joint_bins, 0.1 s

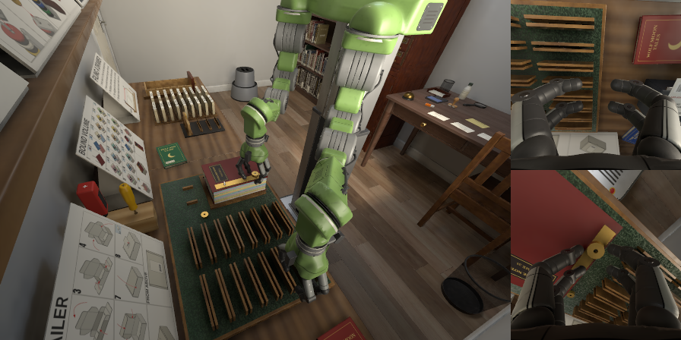R joints -49 0 66 48 61 -149 -18, 384 153 116, 0 0 -100, -62 79 0, 34, tips 19 -25 146, 18 25 147, -18 24 146, -18 -24 147. L joints 44 8 73 29 125 140 -8, 437 546 142, 0 1 -100, -1 100 1, 36, tips 18 27 131, 18 -26 131, -18 -26 130, -18 26 131. Torso joints 721. Base. Camera 655 717 695, -33 -67 -66, -91 40 5

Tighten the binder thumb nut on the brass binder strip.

126 128 128 128 129 127 88 69 128 128 128 128 128 128 128 128 128 128 128 128 128 128 128 128 128 128 128 73 128 128 128 128 128 128 128 128 128 128 128 128 128 128 128 128
